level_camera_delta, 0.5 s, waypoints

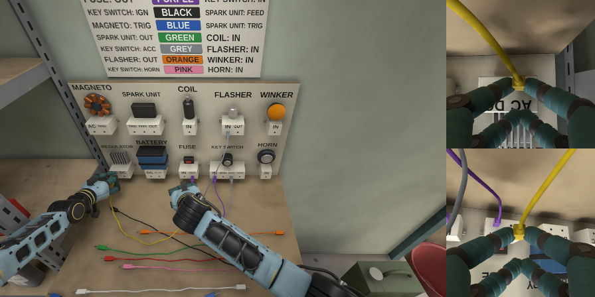R -126 560 428, -26 62 74, -94 0 -34, 6, tips 18 -12 130, 19 10 130, -19 6 130, -19 -4 130. L -416 609 530, 6 41 91, -100 -2 8, 5, tips 19 9 130, 19 -12 131, -19 -5 132, -19 5 132. Base. Head 0 41. Camera 1500, 0 66 75, 100 0 0

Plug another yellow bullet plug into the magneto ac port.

R500500501500500500494t500515493i501475486m500476485r500525484 L500498504503499500495t500469478i501546460m500544455r500456455 B500500500 E500500
